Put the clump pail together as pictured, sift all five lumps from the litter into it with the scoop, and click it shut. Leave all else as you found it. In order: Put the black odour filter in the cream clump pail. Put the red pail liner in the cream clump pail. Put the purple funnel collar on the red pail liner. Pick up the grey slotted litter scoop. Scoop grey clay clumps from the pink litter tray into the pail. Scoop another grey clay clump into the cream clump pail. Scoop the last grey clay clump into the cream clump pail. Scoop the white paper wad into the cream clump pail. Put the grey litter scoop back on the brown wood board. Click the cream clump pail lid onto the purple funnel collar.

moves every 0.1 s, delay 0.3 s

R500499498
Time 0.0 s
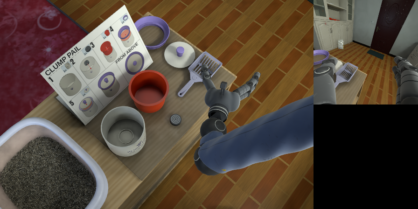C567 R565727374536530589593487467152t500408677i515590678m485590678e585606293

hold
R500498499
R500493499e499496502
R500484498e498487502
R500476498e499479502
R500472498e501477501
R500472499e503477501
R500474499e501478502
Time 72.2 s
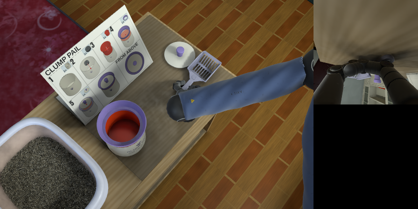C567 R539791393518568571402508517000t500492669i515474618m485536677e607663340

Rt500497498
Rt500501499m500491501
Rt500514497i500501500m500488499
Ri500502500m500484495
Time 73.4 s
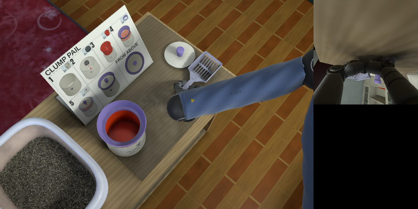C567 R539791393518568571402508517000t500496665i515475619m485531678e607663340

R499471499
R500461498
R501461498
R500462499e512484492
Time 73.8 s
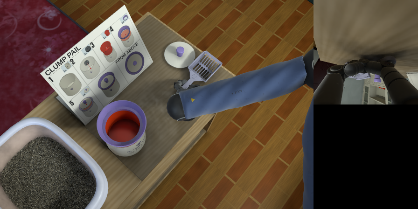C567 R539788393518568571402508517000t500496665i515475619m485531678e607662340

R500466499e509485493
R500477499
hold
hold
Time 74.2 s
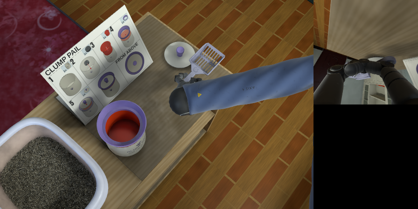C567 R539771393518568571402508517000t500496665i515475619m485531678e614652335

hold
R492479488497498501500
R484459478493496502500
R480448474491495502500e517479487
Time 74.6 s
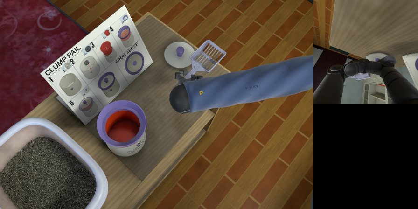C567 R539769393518568571402508517000t500496665i515475619m485531678e614652335

R479450475491494501500e513478486
R479451475491494501500e511481487
R479451475490495502500e510480486
R479451475490495502500e505469480
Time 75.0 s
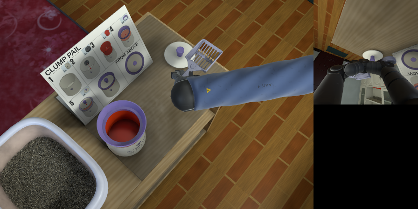C567 R531752384511576564401507510000t500496665i515475619m485531678e620643329

R479450475490494502500e500459473
R479450474490494501500e499460471
R479450474490494501500e501472478
R480452475490494502500e501482485
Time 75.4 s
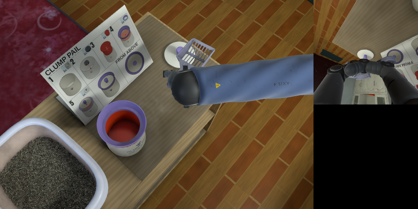C567 R523733374505584554400505501000t500496665i515475619m485531678e622630321

R480454476490494502500e500486489
R479458474489494502500e497489491
R476464472488494502500e494492494
R474471470487493502500e491495497
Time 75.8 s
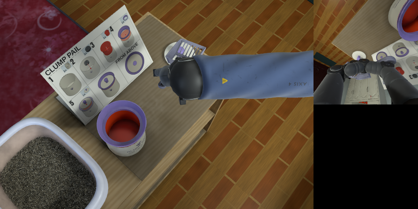C567 R515716366499590544400502494000t500496665i515475619m485531678e621621314

R473478468486492502500e490499501
R472486467485491503500e489503505
R471492466485491503500e487506507
R470496465484491503500e485508510
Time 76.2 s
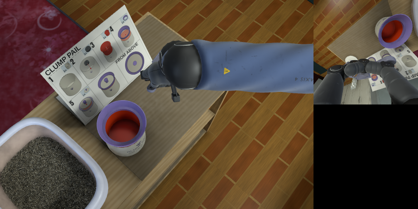C567 R504703354493596528401497484000t500496665i515475619m485531678e619616310

R469497464483491503500e483510512
R468498464483491504500e482512513
R469499464483490504500e481514514
R469499464483490504500e479516514
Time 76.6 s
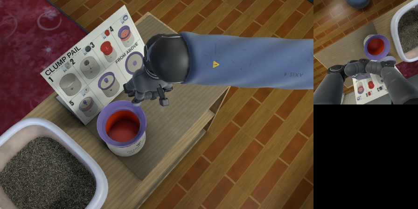C567 R492700340487599505404489474000t500496665i515475619m485531678e613616311

R468499463483490504500e478517515
R468501463483491503500e476519516
R467501463483491503500e475521517
R466502462484491504500e474524517
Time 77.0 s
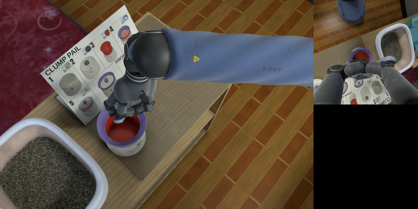C567 R477700323483596477410476464000t500496665i515475619m485531678e602622317

R466504461485491504500e473526517
R466506460485492503500e471529518
R465507459485492503500e468532518
R464508459485492503500e467535518
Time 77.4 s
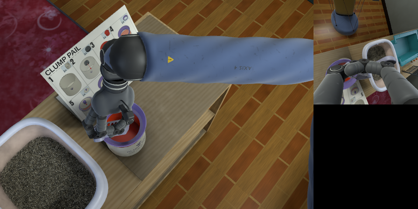C567 R463701307483588455416464460000t500496665i515475619m485531678e591629323

R463509459485492503500e465538517
R464509460486492503500e464538515
R466510462486492503500e461535510
R470510467488490501500
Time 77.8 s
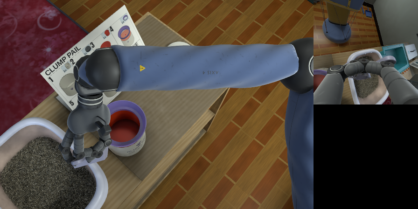C567 R449704293486578439421454459000t500496665i515475619m485531678e580637327

R476512474490488500500
R480512480492485499500
R484513484493484498500
R485512487495483498500
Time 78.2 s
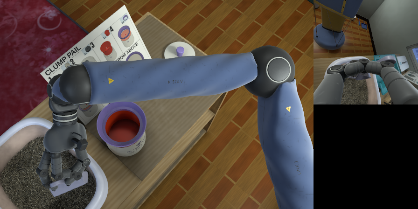C567 R436708278495566425428446457000t500496665i515475619m485531678e563648330

R487513489496482497500
R488512489496482497500
R489511490497483497500
R494507494498489498500
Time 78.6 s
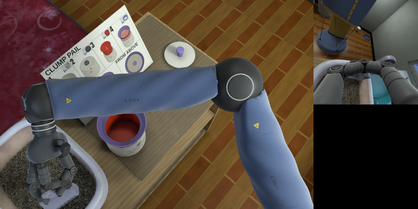C567 R430714273515558420438442447000t500496665i515475619m485531678e542643319

hold
hold
R501499499
hold
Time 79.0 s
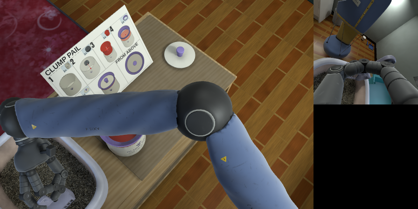C567 R427718270532554422447442438000t500496665i515475619m485531678e523636301

hold
R499499497
R499500497
hold
